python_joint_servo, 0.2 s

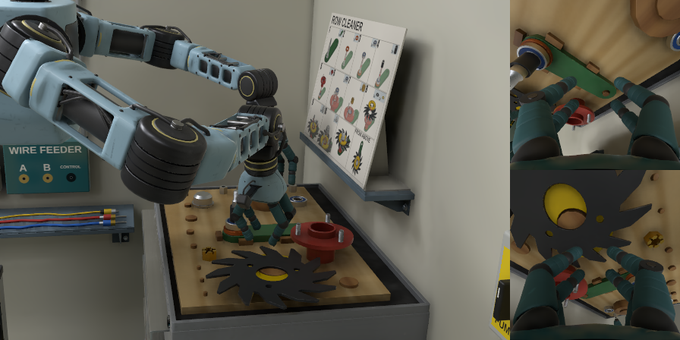R joints 60 46 -76 108 67 -76 -86, 463 -125 98, 12 18 -98, -83 56 0, 31, tips 19 -24 131, 19 23 131, -19 23 131, -19 -23 131. L joints 78 37 -92 92 79 -65 -85, 535 92 119, 18 -24 -96, 78 62 -1, 48, tips 18 33 131, 19 -32 131, -19 -31 131, -19 31 131. Torso joints 901. Base. Camera 217 -1198 563, 19 93 -30, 98 -19 4
right.servo_j([1.051, 0.798, -1.320, 1.881, 1.177, -1.331, -1.504])
right.gripper.move(0.031)
right.move_thumb(0.019, -0.024, 0.131)
right.move_index(0.019, 0.023, 0.131)
right.move_middle(-0.019, 0.023, 0.131)
right.move_ring(-0.019, -0.023, 0.131)
left.servo_j([1.365, 0.642, -1.598, 1.602, 1.381, -1.126, -1.485])
left.gripper.move(0.048)
left.move_thumb(0.018, 0.033, 0.131)
left.move_index(0.019, -0.032, 0.131)
left.move_middle(-0.019, -0.031, 0.131)
left.move_ring(-0.019, 0.031, 0.131)
torso.move(0.901)
base.move(0.000, 0.000, 0.000)

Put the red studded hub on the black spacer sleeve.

right.servo_j([1.151, 0.659, -1.330, 1.514, 1.295, -1.408, -1.987])
right.gripper.move(0.032)
right.move_thumb(0.019, -0.024, 0.132)
right.move_index(0.019, 0.024, 0.131)
right.move_middle(-0.019, 0.024, 0.131)
right.move_ring(-0.019, -0.024, 0.131)
left.servo_j([1.335, 0.315, -1.581, 1.190, 1.491, -1.166, -1.949])
left.gripper.move(0.050)
left.move_thumb(0.018, 0.034, 0.131)
left.move_index(0.019, -0.033, 0.131)
left.move_middle(-0.019, -0.033, 0.131)
left.move_ring(-0.019, 0.033, 0.131)
